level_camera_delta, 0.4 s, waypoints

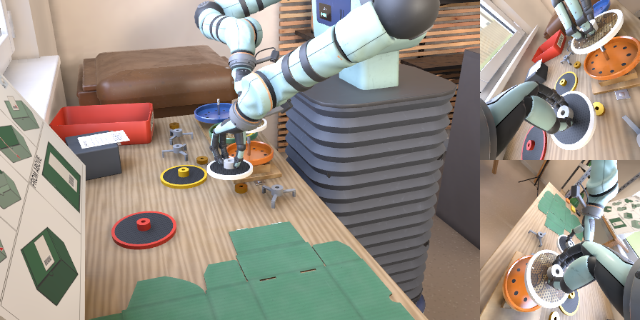R 8 395 1091, 0 100 0, -10 0 -99, 18, tips 12 24 104, 21 55 105, 5 55 105. L -30 436 934, -1 100 0, 79 0 -61, 18, tips 12 -22 104, 20 -52 106, 6 -53 105. Base. Camera 529, -1 42 91, 100 2 0

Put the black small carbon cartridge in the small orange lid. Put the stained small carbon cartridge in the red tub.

R430469537501529501485t503520493i498490497m499491497 L523461581501500500484t503479493i498512496m499508496 B500500500
